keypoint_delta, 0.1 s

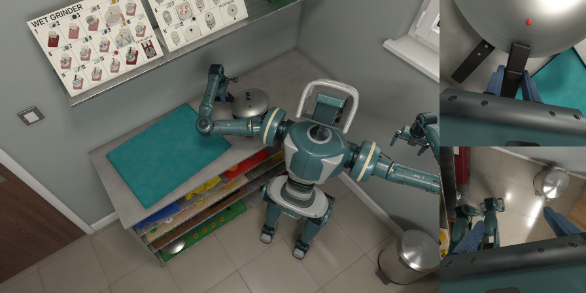R 782 1304 839, 0 100 0, 87 0 -49, 110. L -63 1328 1222, 15 99 -5, -31 0 -95, 32. Base. Camera 1498, -6 82 56, 100 7 0

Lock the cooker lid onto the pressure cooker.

R500500500 L493516498513499527495499467 B500500500
